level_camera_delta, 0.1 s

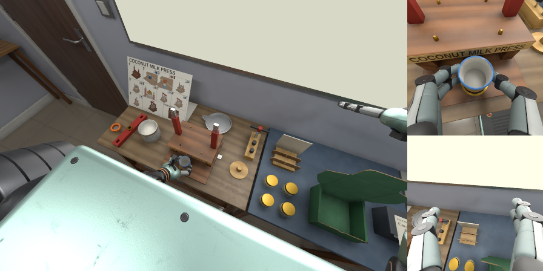R 496 357 309, 20 58 79, 97 0 -24, 126, tips 0 -75 146, 12 74 147, -12 74 147. L -96 729 287, 42 68 59, 81 0 -58, 49, tips 0 35 145, 12 -31 146, -12 -32 146. Base. Camera 798, 0 85 52, 100 0 0

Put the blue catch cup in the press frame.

R500499499500500500500i500500500m500500500 L500505499500500500485t500483496i500513497m500514497 B500500500
